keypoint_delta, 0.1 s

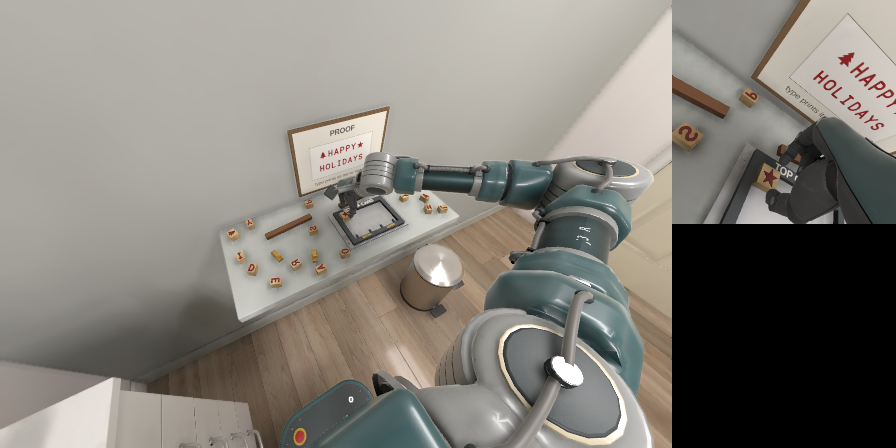R 32 485 467, 1 100 0, -42 0 91, 18, tips 15 23 124, 15 69 125, 6 44 68, -10 41 60, -21 39 55. Camera 1384, 0 77 64, 100 0 0

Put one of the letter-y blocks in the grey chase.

R531490515492499500510499497t500501500i500499500m500501504r500499505l500500502
